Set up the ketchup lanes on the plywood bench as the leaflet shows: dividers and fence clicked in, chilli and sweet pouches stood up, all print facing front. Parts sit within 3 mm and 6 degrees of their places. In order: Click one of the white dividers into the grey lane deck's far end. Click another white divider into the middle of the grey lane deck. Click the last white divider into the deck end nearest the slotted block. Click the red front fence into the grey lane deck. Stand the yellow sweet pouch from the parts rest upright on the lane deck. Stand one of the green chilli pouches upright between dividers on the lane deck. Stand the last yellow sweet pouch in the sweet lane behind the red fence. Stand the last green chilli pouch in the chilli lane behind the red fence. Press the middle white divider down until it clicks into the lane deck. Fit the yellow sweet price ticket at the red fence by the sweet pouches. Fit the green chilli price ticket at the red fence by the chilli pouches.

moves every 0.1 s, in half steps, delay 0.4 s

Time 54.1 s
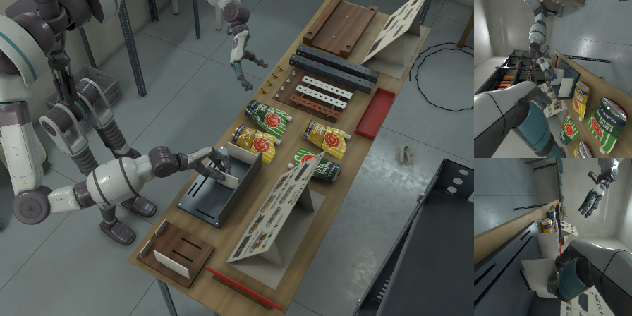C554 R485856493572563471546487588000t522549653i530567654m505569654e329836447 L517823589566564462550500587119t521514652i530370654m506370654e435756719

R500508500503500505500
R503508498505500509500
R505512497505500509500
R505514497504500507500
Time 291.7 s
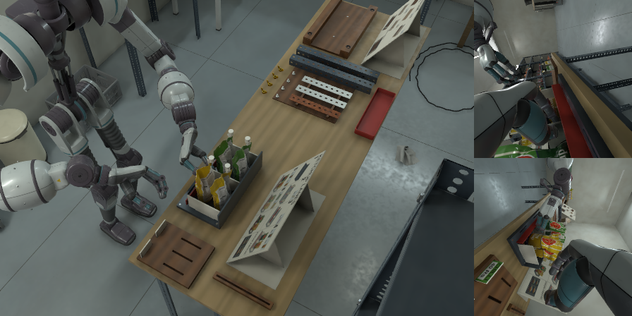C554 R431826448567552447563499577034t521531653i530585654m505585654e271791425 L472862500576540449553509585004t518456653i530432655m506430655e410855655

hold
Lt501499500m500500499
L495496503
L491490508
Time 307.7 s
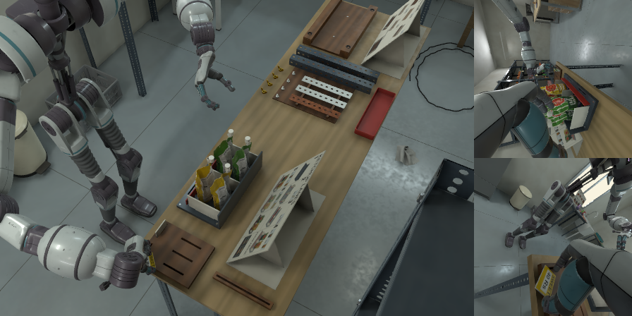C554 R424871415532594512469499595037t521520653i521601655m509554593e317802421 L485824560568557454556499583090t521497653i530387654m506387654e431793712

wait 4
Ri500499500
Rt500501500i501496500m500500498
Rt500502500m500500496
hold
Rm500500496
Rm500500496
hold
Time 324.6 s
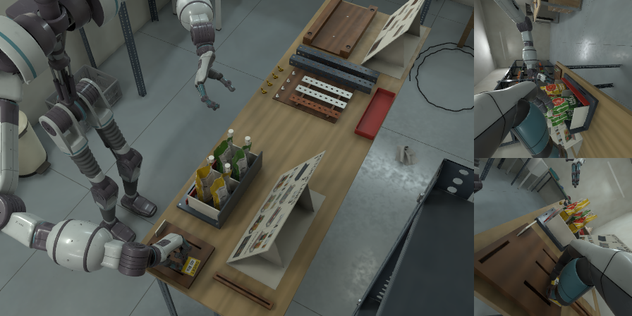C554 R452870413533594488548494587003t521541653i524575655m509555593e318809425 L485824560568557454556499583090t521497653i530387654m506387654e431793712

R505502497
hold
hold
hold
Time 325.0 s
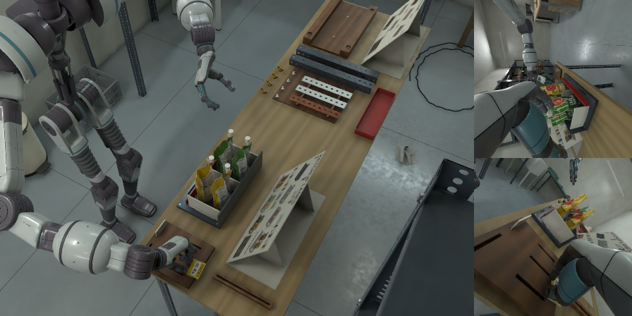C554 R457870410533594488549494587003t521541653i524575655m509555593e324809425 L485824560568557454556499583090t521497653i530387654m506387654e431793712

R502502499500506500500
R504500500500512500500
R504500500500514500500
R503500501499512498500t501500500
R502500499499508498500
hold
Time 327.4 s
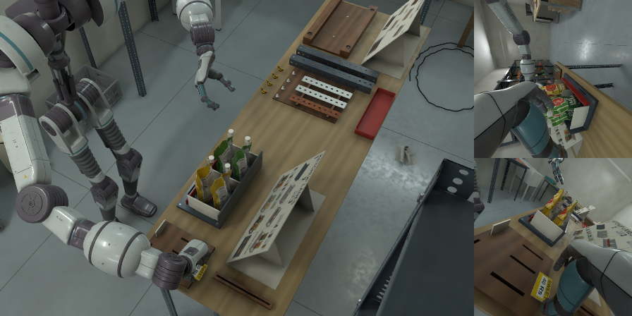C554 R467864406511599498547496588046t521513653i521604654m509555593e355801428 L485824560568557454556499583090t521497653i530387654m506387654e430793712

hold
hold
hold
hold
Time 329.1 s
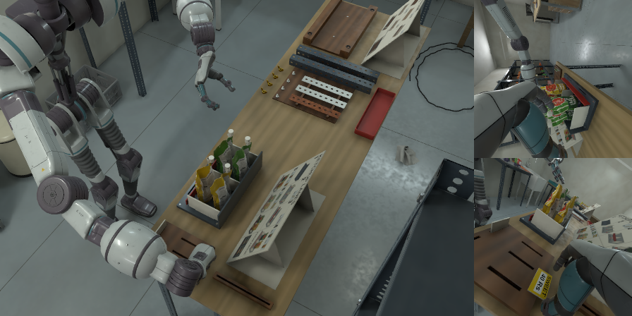C554 R470868404501600501543498590045t521513653i522603655m509555593e368797433 L485824560568557454556499583090t521497653i530387654m506387654e430793712

R500512500498500501500
R499512498
R499508498
hold
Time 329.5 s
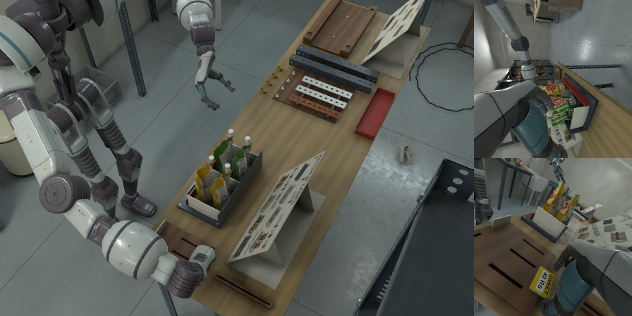C554 R470871404501600501542498591045t521513653i522603655m509555593e370798434 L485824560568557454556499583090t521497653i530387654m506387654e430793712

R500502500
hold
hold
hold
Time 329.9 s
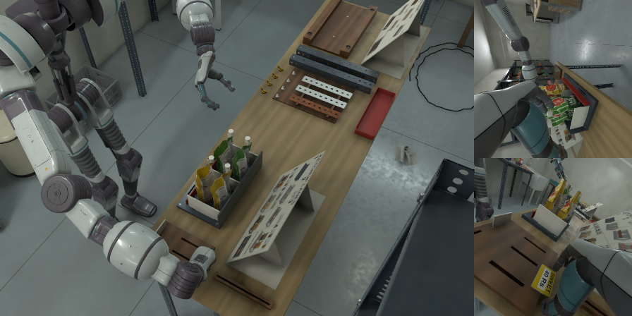C554 R470873404501600501542499591045t521513653i522603655m509555593e371798435 L485824560568557454556499583090t521497653i530387654m506387654e430793712

R498498501502504499500
R497498502502506499500
hold
hold
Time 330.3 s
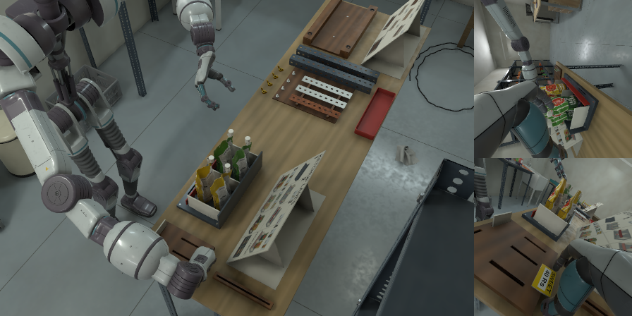C554 R470873404501600501542499591045t521513653i522603655m509555593e371798435 L485824560568557454556499583090t521497653i530387654m506387654e430793712

hold
hold
hold
Rt500502500i500498500
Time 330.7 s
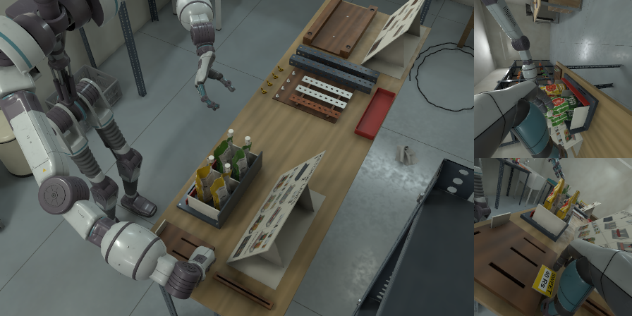C554 R470873404501600501545498589045t521513653i522603655m509555593e368799434 L485824560568557454556499583090t521497653i530387654m506387654e430793712

Rt500506500i500495500
Rt500509500i500492500
Rt500510500i500490500
Rt500502500i500498500m500500499
Rt500506499i501494499m500500497
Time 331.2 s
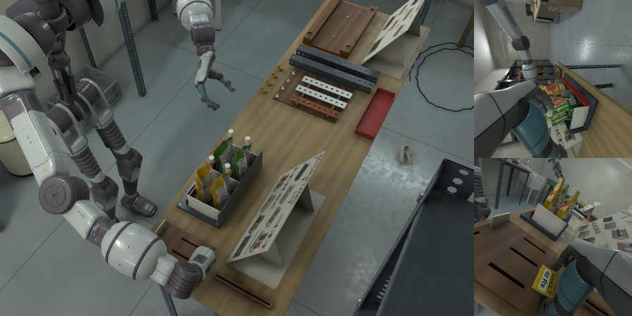C554 R470873405501600501545498589045t521513653i522603655m509555593e369799434 L485824560568557454556499583090t521497653i530387654m506387654e430793712

Rt501511498i502488498m500499496
Rt501513498i502487498m500499496
Rt501515498i501486498m500500496
Rm500500496
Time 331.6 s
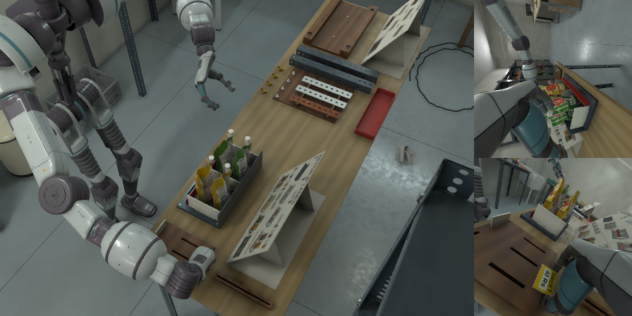C554 R470873405501600501545498589035t521520653i521597655m509555593e369799434 L485824560568557454556499583090t521497653i530387654m506387654e430793712

Rm500500496
Rm500500496
hold
Rt501516498i502484498m500500496
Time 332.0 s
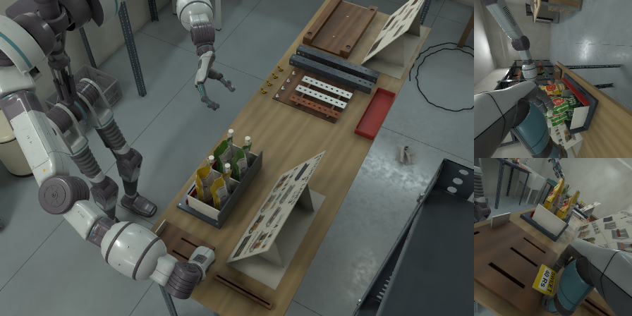C554 R470873405501600501545498589034t522520653i522596654m509554588e369799434 L485824560568557454556499583090t521497653i530387654m506387654e430793712

R500498500t501518498i502483498m500500496
R500494500
R500490500m500501498
R500486500m500502499
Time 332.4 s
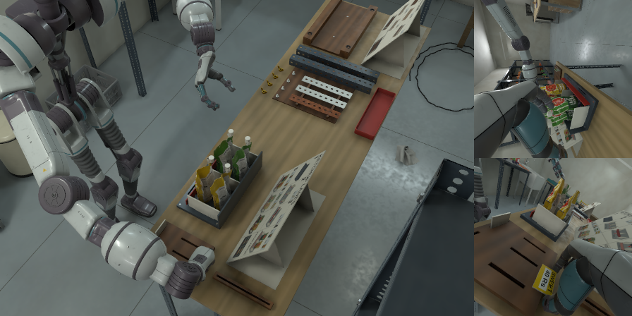C554 R470873405501600501545498589034t521521653i521595654m509554583e369799434 L485824560568557454556499583090t521497653i530387654m506387654e430793712

R498482501
R498478501
R496480500
R497484502
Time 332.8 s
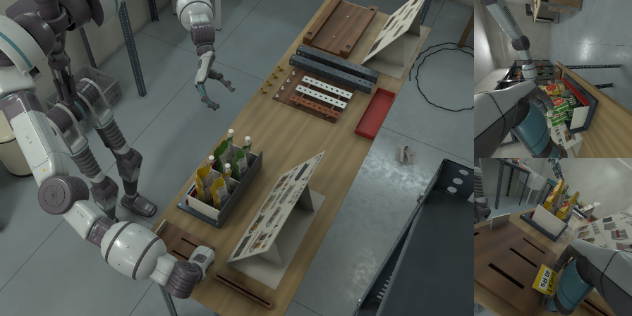C554 R470872405501600501545498589033t521521653i521596654m509554580e368799434 L485824560568557454556499583090t521497653i530387654m506387654e430793712

R497492502
hold
R500500500
hold
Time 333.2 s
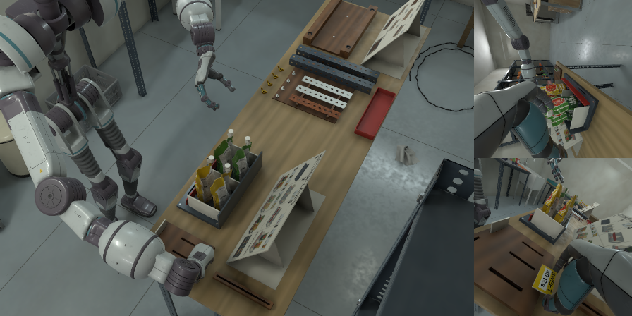C554 R469868405502600501545498589034t521521653i521596654m509556579e366798432 L485824560568557454556499583090t521497653i530387654m506387654e430793712

hold
R492494507498502497500e468504484
R480488514495502491500
R465478523493502483500
R455470530492502477500
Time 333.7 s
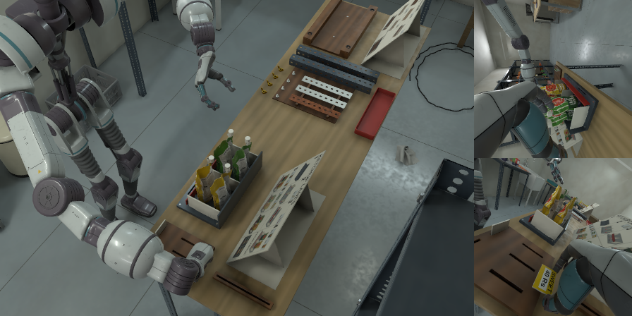C554 R469867405501600501545498589034t521521653i521596654m509556579e365798432 L485824560568557454556499583090t521497653i530387654m506387654e430793712

R444464539489504472500
R438464549487504469500
R441464557485504465500e346502480
R447468560485504465500e360494488
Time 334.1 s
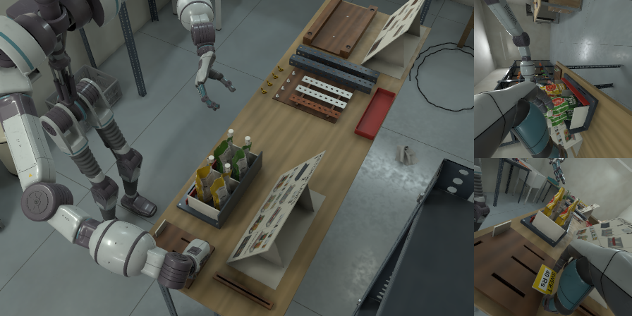C554 R466865408507600498545499589034t521521653i521596654m509556579e353801427 L485824560568557454557499582090t521497653i530387654m506387654e431792712

R453474564485502465500e375490496
R460480567486502467500
R464482569486502467500
R465484571485502465500
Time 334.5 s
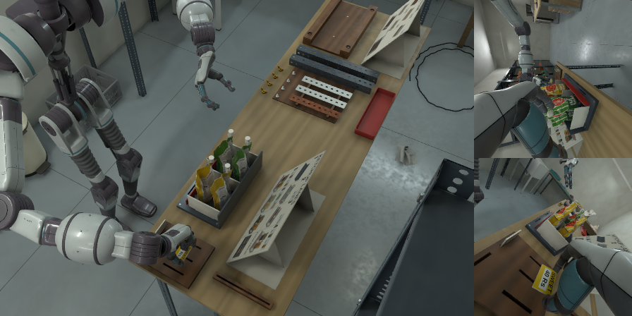C554 R455857417527595487548499588034t521521653i521596654m509556579e323803422 L485824560568557454557499582090t521497653i530387654m506387654e431792712

R467486572483502466500
R470488572483502466500
R474492575483500466500
R478500577483500466500
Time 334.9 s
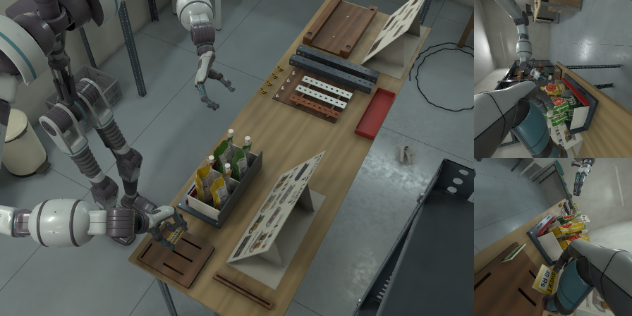C554 R449853428545586477549498587034t521521653i521596654m509556579e300801422 L485824560568557454557499582090t521497653i530387654m506387654e430792712

R484504581483500466500
R489508585483500466500
R492510583481498467500
R494512582481500467500
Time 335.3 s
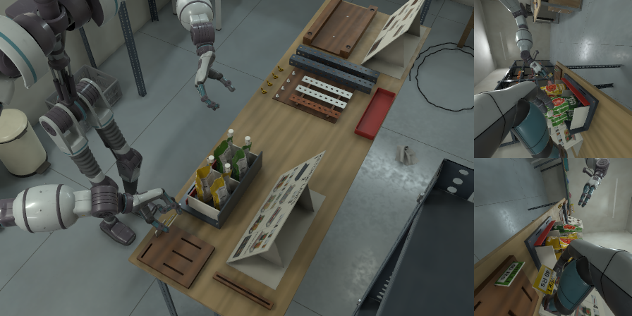C554 R442849444565568465550496586034t521521653i521596654m509556579e285799424 L485824560568557454557499582090t521497653i530387654m506387654e430792712

R498514582479500468500
R506518582479500468500
R520520579478500469500
R533526578479500471500
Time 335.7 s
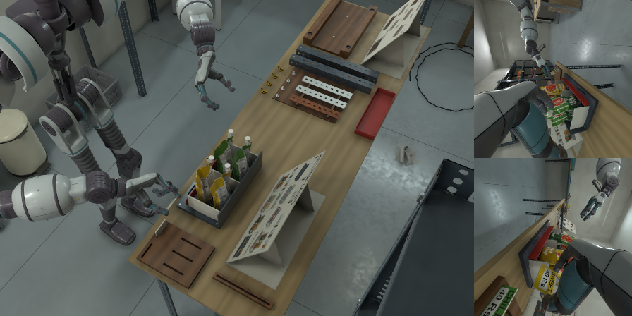C554 R440849460578546459549495587034t521521653i521596654m509556579e276813435 L485824560568557454557499582090t521497653i530387654m506387654e430792712

R545532574477500472500
R550536568478500473500
R539540547486500483500
R524538526492498491500
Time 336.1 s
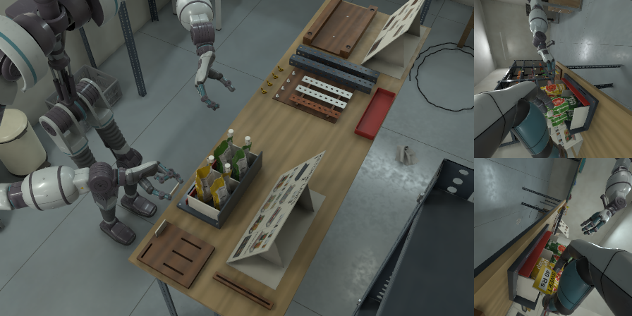C554 R442851476586521454548497588034t521521653i521596654m509556579e272835457 L485824560568557454557499582090t521497653i530387654m506387654e430793712

R509528508
R504516500
R502506499
hold
